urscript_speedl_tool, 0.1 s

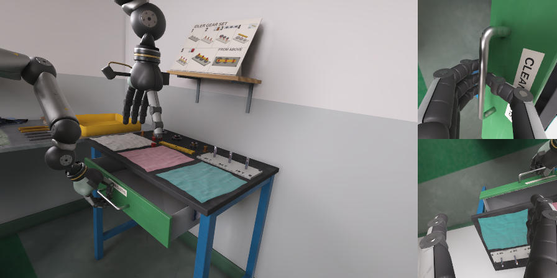R -149 120 533, 0 100 0, -62 0 78, 126, tips 0 -75 145, 23 74 147, 0 74 147, -23 74 147. L -324 451 711, 38 80 46, 52 -60 61, 0, tips 0 3 142, 23 -12 145, 0 -11 145, -23 -11 145. Base. Camera 1153, 3 25 97, 99 -11 0

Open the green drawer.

speedl(in_tool([0.000, 0.000, 0.000, 0.00, 0.00, 0.00]), a=5) # right
rq_move(0) # right
set_thumb([0.000, 0.000, 0.000]) # right
set_index([0.000, 0.000, 0.000]) # right
set_middle([0.000, 0.000, 0.000]) # right
set_ring([0.000, 0.000, 0.000]) # right
speedl(in_tool([-0.001, -0.062, -0.043, 0.10, 0.00, 0.00]), a=5) # left
rq_move(255) # left
set_thumb([0.000, 0.000, 0.000]) # left
set_index([0.000, 0.000, 0.000]) # left
set_middle([0.000, 0.000, 0.000]) # left
set_ring([0.000, 0.000, 0.000]) # left
set_base([0.000, 0.000, 0.00])
